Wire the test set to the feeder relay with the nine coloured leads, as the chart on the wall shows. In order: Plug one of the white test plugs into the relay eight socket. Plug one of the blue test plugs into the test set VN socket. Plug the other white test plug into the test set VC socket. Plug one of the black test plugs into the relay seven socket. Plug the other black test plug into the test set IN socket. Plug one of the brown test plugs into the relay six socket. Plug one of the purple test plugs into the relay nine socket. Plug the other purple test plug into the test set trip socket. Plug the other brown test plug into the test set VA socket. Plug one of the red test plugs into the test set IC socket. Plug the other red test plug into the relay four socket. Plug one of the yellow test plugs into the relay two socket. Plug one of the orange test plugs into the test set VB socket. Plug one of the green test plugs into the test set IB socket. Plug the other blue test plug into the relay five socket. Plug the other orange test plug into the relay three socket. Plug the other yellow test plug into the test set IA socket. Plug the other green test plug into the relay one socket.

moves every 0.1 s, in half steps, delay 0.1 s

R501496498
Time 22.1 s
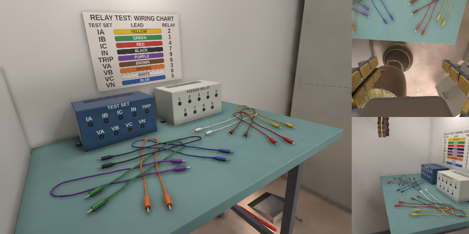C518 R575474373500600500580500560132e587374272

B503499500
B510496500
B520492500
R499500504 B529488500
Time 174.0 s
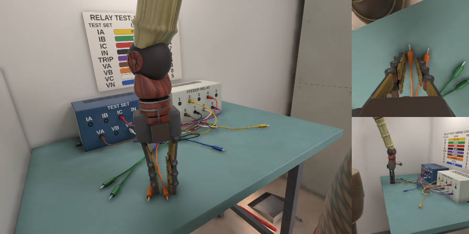C518 R487570345500600500403500477022e527407317

hold
hold
hold
hold
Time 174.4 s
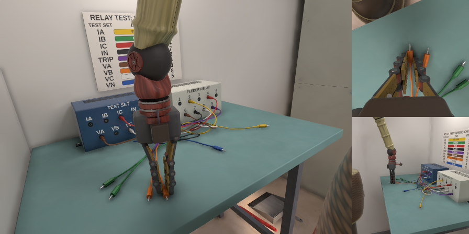C518 R486571345500600500403500477011e527408317

hold
hold
R502474501500504500500
R497448505500510500500
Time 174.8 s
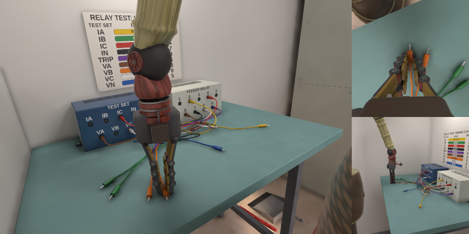C518 R486571345500600500403500477010e527408317

R482424520500534500500
R472422530500558500500
R462432536500574500500
R459446537500580500500
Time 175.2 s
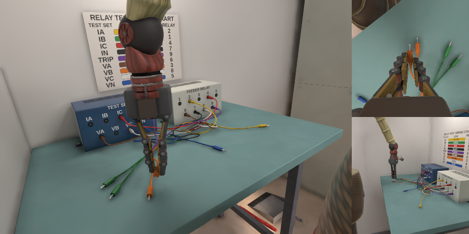C518 R482557349500600500400500505010e532401315

R461458538500582500500
R461462539500582500500
R460466541500582500500
R460470543500582500500
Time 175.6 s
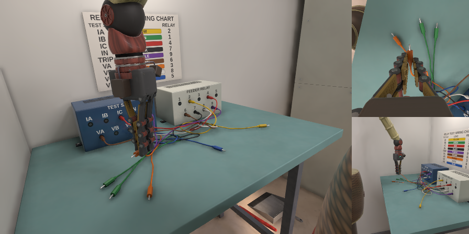C518 R474549357500600500418500557010e531400316

R460476543500582500500
R459480545502582501500
R459486547504582501500
R460490550504582501500
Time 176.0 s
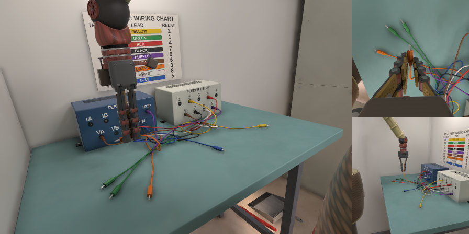C518 R465545366501600500462500592010e528402320

R462494552508582500500
R464500553515580500500
R466506551517580498500
R468510552519580497500
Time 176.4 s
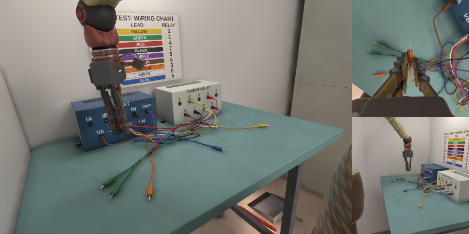C518 R457545376503600506517494598010e522407324

R472514553518580494500
R473520555517580490500
R472530561516578488500
R473542565516570486500
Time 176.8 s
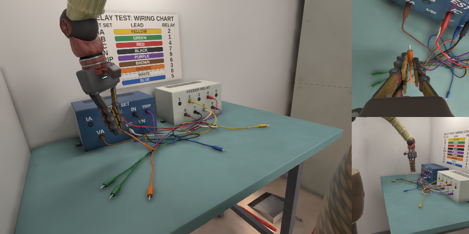C518 R451549387514598512565481574010e514417328

R477550566513548489500
R482550561508524494500
R490540545504508499500
R497526528
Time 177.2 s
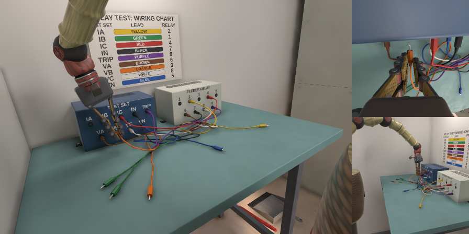C518 R446560400526596513582471550010e503436337

R501510513
hold
hold
hold
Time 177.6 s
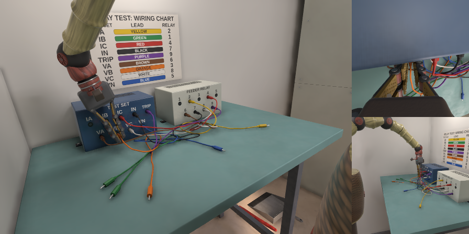C518 R446562403525596514582471550010e502440339

R501498504
R498496508500498500500
R497496510
R498496508
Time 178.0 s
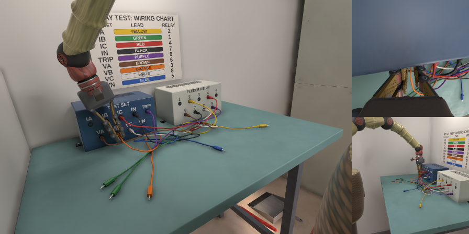C518 R445562404525596514581471551010e502441339

R498496508
R496494509
R493494513
R492492516501498502500
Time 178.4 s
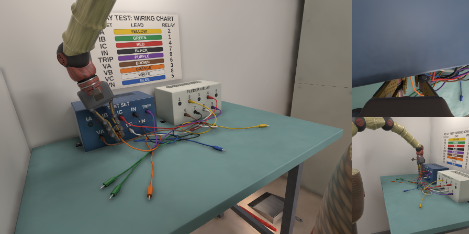C518 R444563406526596513581471551010e501443340

R489492518503498505500
R490492516
R487490517505498505500
R487490519
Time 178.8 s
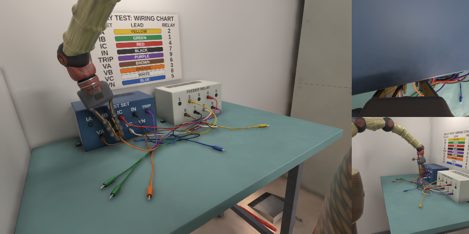C518 R443563407525596513581472551010e501445342

hold
R490490514
R497492505503498503500
R502494499500500500500
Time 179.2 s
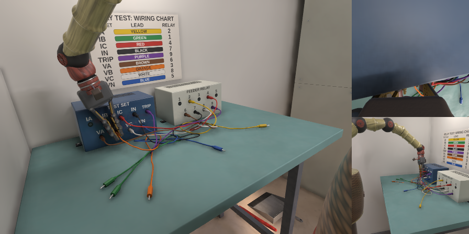C518 R443563408525596514581472551010e500446342

R505494497
R505496495
R506496493500500500500
hold
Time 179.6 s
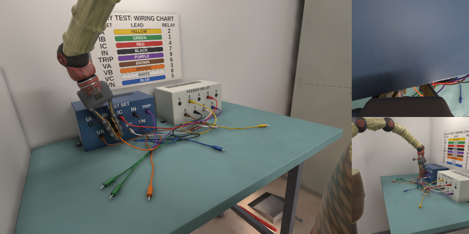C518 R443563408525596514581472551010e501445342

hold
R505494497500500500500
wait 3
R505494497500500500511
hold
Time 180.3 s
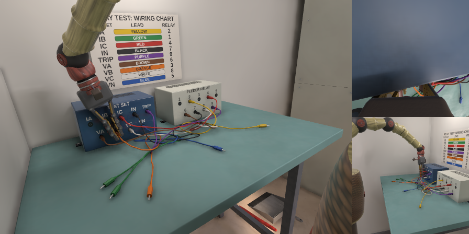C518 R443563408525596514581471551010e501445341

hold
hold
hold
hold
R502498499
